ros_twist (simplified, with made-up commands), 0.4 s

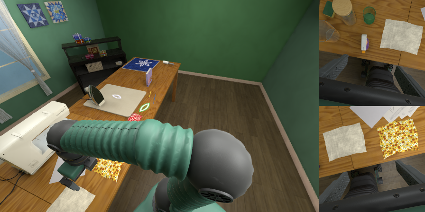R 378 -172 1105, 23 0 -97, 1 -100 0, 110. L 379 170 1109, 22 0 -98, 0 -100 0, 110. Base. Head -70 42. Camera 63 -86 1605, 25 -70 -67, -94 -34 0

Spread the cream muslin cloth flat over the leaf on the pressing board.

right_twist: {linear: {x: 0.000, y: 0.003, z: 0.000}, angular: {x: 0.00, y: 0.00, z: 0.00}}
right_gripper: {position: 0.110}
left_twist: {linear: {x: 0.000, y: 0.003, z: 0.000}, angular: {x: 0.00, y: 0.00, z: 0.00}}
left_gripper: {position: 0.110}
cmd_vel: {linear: {x: 0.013, y: -0.031}, angular: {z: 0.027}}
head: {pan: 0.00, tilt: 0.00}
